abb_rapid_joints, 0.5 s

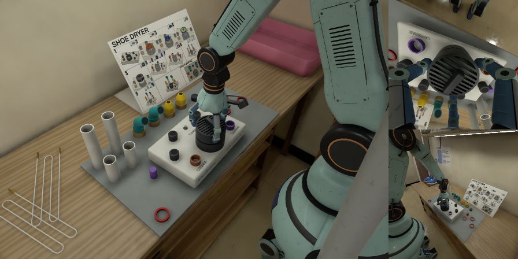R joints 2 16 129 0 29 -83, 362 -11 134, 0 0 -100, 17 99 0, 91, tips 0 -54 147, 46 26 147, -46 27 147. Torso joints 306. Base. Camera 2 531 756, 44 -56 -70, -78 -62 1
MoveAbsJ [1.8,16.0,129.2,0.4,29.0,-82.6], vmax, fine, tool0;
g_MoveTo 90.8;
Set_thumb [0.0,-53.9,146.7];
Set_index [46.3,26.5,146.7];
Set_middle [-45.8,26.7,146.9];
Set_torso [305.6];
Set_base [0.0,0.0,0.0];

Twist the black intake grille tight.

MoveAbsJ [2.0,16.1,129.0,0.8,29.3,-21.6], vmax, fine, tool0;
g_MoveTo 76.0;
Set_thumb [0.0,-35.3,144.9];
Set_index [21.1,12.3,142.5];
Set_middle [-21.3,12.4,142.8];
